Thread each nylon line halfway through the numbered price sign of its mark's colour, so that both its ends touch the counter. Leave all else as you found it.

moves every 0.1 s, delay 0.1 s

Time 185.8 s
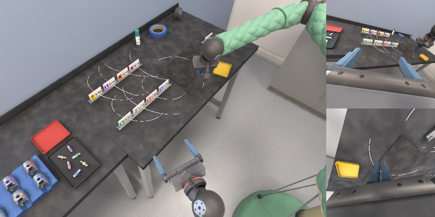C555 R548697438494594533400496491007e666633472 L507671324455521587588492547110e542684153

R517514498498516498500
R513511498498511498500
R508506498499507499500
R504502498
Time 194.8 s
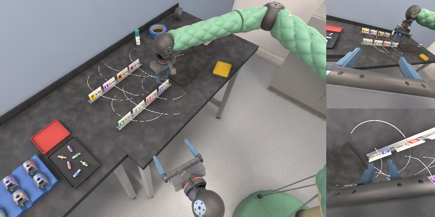C555 R500692422491599509426499433038e623635464 L507671324455521587588492547110e542685153

R514498486511491511500
R511502489509493509500
R507510492506495505500
R504514496503497502500e497503499
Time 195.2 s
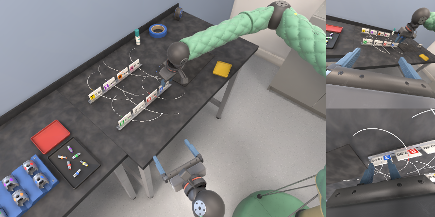C555 R504694418477595519433499426038e629636466 L507671324455521587588492547110e542685153

R502513498501499501500e497503499
R501507499e494502498
R501503499
hold
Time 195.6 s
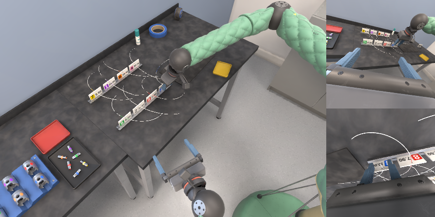C555 R505698418477595520434499425038e629636466 L507671324455521587588492547110e542685153

hold
hold
R501498499500500500462
hold
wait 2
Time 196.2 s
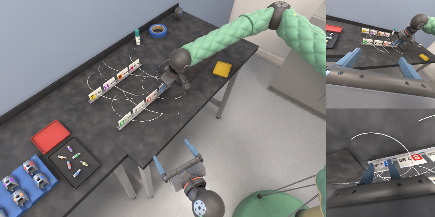C555 R505698418477595520434499425028e629636466 L507671324455521587588492547110e542685153

hold
hold
R502498498500499501500
R506498496501496501500
